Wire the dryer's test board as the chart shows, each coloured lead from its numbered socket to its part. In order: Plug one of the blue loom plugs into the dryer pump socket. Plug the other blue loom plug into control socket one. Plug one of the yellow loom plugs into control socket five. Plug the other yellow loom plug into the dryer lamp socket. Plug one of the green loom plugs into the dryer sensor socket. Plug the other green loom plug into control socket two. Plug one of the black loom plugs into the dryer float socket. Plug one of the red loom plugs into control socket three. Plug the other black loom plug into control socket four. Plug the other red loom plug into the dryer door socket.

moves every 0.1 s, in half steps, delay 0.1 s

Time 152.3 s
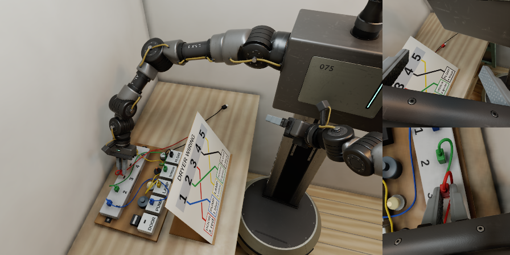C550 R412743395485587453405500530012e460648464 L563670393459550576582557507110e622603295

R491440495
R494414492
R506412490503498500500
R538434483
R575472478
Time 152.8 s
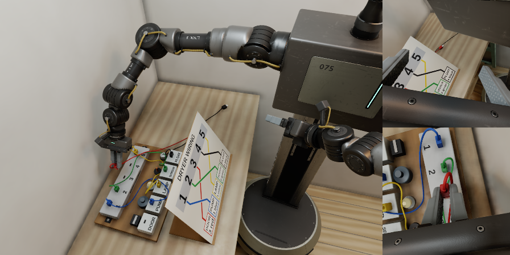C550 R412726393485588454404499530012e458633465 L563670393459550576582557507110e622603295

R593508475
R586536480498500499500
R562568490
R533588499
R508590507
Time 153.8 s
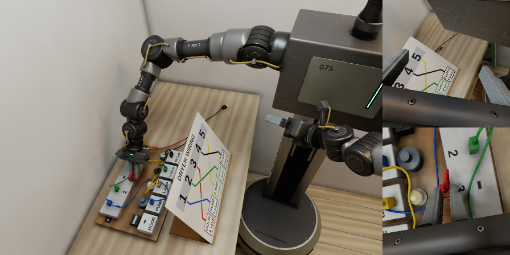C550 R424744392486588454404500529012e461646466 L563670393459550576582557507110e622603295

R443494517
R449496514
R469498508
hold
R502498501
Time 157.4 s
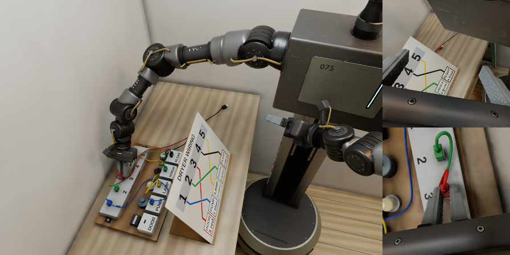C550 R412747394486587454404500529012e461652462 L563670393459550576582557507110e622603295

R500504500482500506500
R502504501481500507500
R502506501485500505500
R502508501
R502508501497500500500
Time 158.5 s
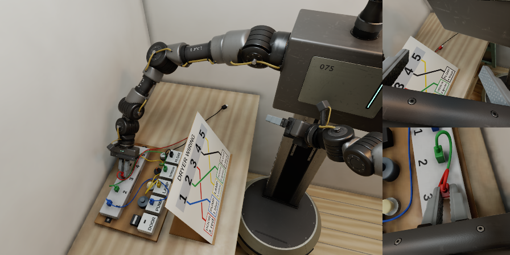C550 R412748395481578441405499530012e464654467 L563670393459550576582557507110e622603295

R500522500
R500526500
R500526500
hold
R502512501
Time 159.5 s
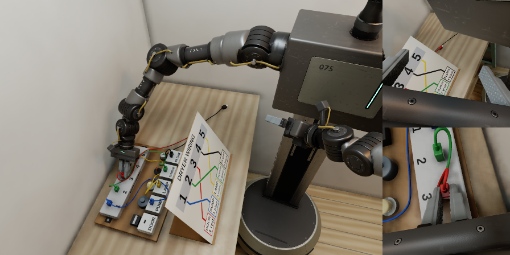C550 R412750395482579441405500530012e464655467 L562670393459550576582557507110e622603295

R500494500500500500510
R500494500500500500509
hold
hold
R502498504500500500509e496490499
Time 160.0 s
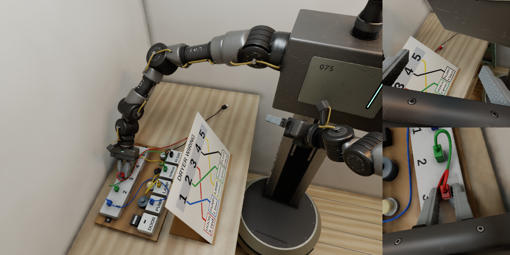C550 R412749395482579442405500530021e464654467 L563670393459550576582557507110e622603295

R504480514
R508458528
R510444535
R511438533500500500512
R515432532e460354442
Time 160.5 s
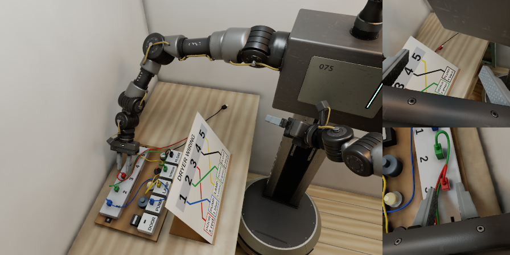C550 R413743399481579442405500530030e462642470 L562670393459550576582557507110e622603295

R522428527503500497500e461350408
R537438543512504492500e478372418
R555460568520510489500e496396441
R570482590529516485500
R579498595530518484500
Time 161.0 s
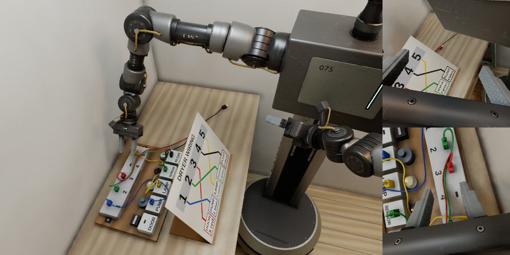C550 R421727411483584449406502533042e455609453 L562670392459550576582557507110e622603295

R583508590530518481500
R586514587530518481500e502474476
R587516583528518482500e500486479
R590518583526518483500e499494489
R593518583526518483500e498506496
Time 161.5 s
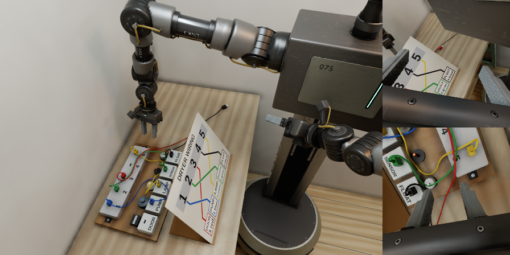C550 R443728434491596475413505549042e455599446 L563670393459550576582557507110e622603295

R595520582523518483500e496514499
R595520580523516483500
R594520578523516483500
R593520575523516483500
R595522577523516480500
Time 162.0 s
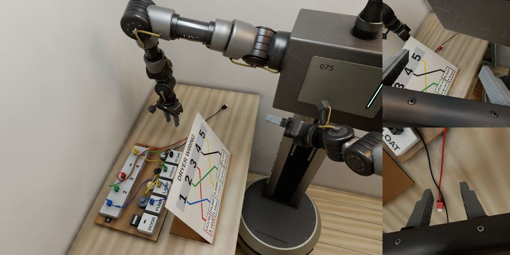C550 R467733454504600496423506563042e454602447 L563670393459550576582557507110e622603295

R593522575525514477500
R593522575527514475500
R590524573529512475500
R586524569529510472538
R578522565529508472500
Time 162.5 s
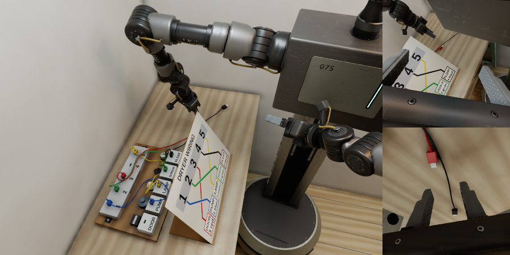C550 R492739474525596516433505574042e454613455 L563670393459550576582557507110e622603295

R574520561529506472500
R571520559530504471500
R568522556528502471500
R566522555528504471500
R565518553528504471500
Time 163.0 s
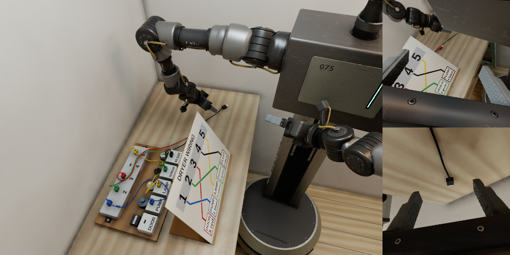C550 R512745490549579537438502578080e460630470 L563670393459550576582557507110e622603295

R556514543522502474500
R545512531517500480500
R524506518510500488500
R510502506
R502500501
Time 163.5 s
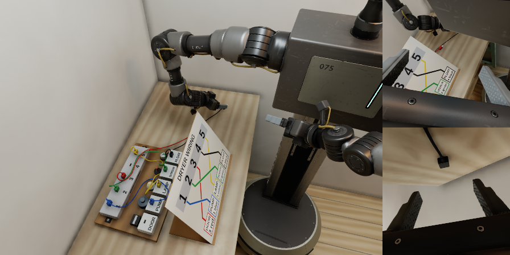C550 R524749500564561548440500580080e469648480 L563670393459550576582557507110e622603295

hold
R500500500500500500462
R508516507500502500500
R517540514500506500500
R521552518500508500500
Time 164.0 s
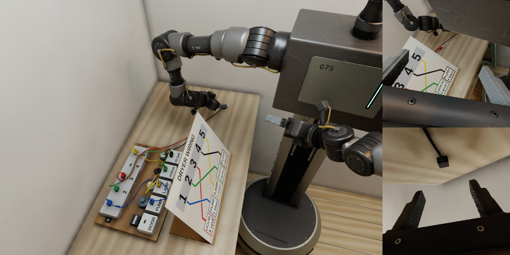C550 R525750500564560548440500580062e469649481 L563670393459550576582557507110e622603295

R520550517
R519544514499502502500
R516540512
R510524506
R504510501
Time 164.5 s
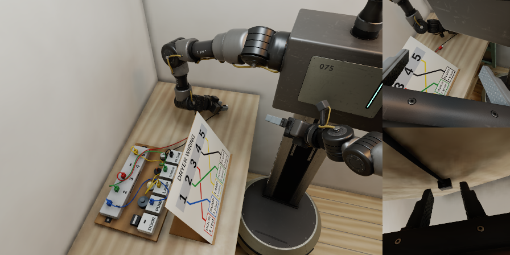C550 R530762505566560545444500583042e477660484 L563670393459550576582557507110e622603295

hold
R500500500502500501460
R500500500500500500460
R500500500500500500460
R499500502500500500472
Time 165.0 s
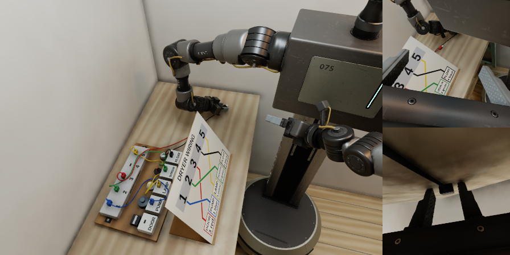C550 R531763504566560545444500583028e478661485 L563670393459550576582557507110e622603295

hold
hold
R498494499
R495478496
R490460494
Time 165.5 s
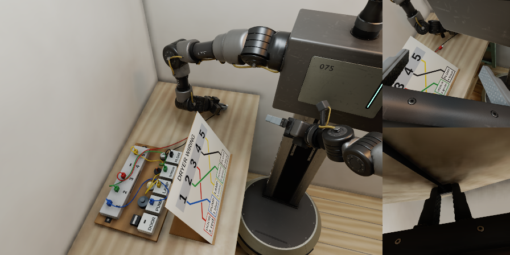C550 R530762505566560545444500583019e478661485 L563670393459550576582557507110e622603295

R488446492
R489448491
R495468493
hold
hold
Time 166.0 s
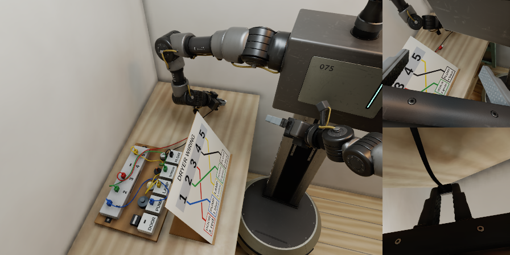C550 R528752503566560545444500583019e471651483 L563670393459550576582557507110e622603295

hold
R485482487497504503500
R468460473493508508500
R450438460490512512500
R444428449487514512500
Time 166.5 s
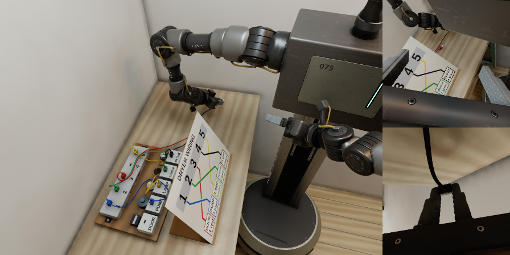C550 R524747499565564541447500585019e468644480 L563670393459550576582557507110e622603295

R439420445485516514500e440378392 Le500498500
R438416444485518514500e455380390
R433418442486518517500e473386400
R435422444484516518500e488394410
R429426441482516521500
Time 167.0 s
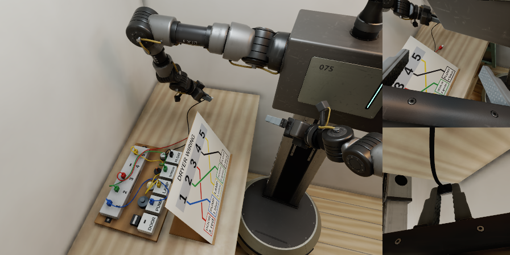C550 R507726485560576524458504591019e455614456 L563670393459550576582557507110e622603295

R425432437480516523500
R423442433478514526500
R420450431475510529500
R420462434474508530500
R422470435474506530500e524444500
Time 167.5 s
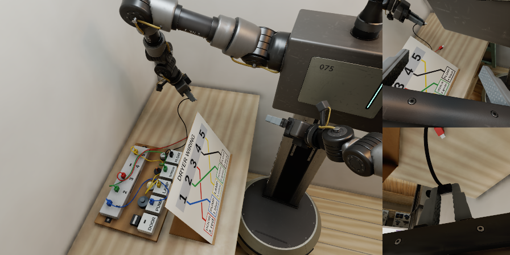C550 R487711468542591503467513593019e458589443 L563670393459550576582557507110e622603295

R425480437475504532500e520460507
R425486437474502533500e517470517
R426492436474502533500
R426496436475502532500
R427498432475504532500
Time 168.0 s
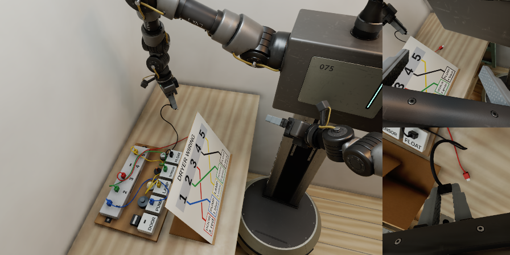C550 R468706452516597481464524590019e463579445 L563670393459550576582557507110e622603295

R425500427476506534500
R424502426478508534500e499512523
R422504422481510534500e494520516
R422508416484514534500e491526516
R421512414487518534500e487534515
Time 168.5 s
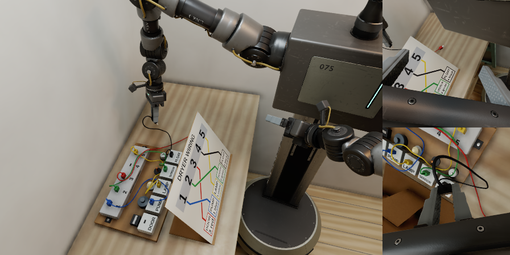C550 R448707433486592463462530588019e463580451 L563670393459550576582557507110e622603295

R423516418488522532500e482544511
R428522422491524532500e479554509
R434530432495528530500
R443538443499530526500
R457546461503534521500
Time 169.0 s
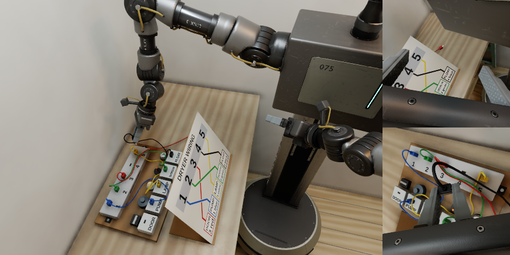C550 R429713413454580463473527592019e459593454 L563670393459550576582557507110e622603295

R472554481505536515500
R483560496506538508500
R488562505507540504500
R487554509509538502500
R484548510507536501500
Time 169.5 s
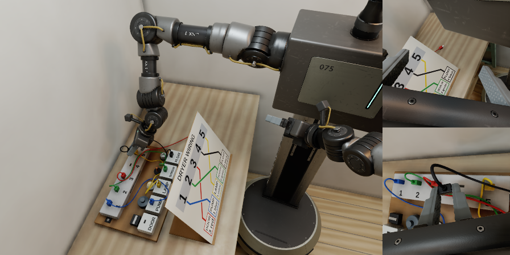C550 R422727410437577485503521598019e456620463 L563670393459550576582557507110e622603295

R481546507507536498500e530646521
R483548504507532498500e534642506
R489550504506522500500e534614498
R493546502503512500500e530580499
R496530502
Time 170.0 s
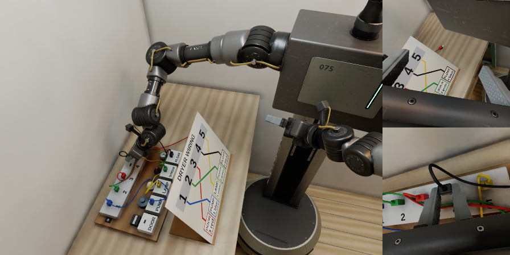C550 R418740411437578505528516595019e463653467 L563670393459550576582557507110e622603295

R499510502500502500500
hold
hold
R501500498
hold
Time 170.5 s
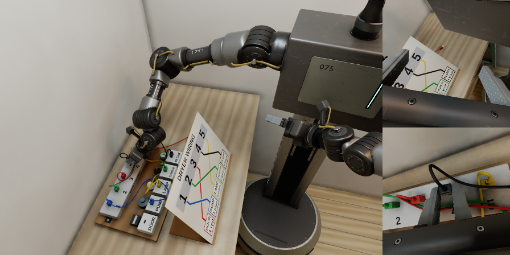C550 R417742411437578507529516594019e466659467 L563670393459550576582557507110e622603295

hold
R501500498
hold
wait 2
R502510501500500503500
R502520501502500504500e511522502
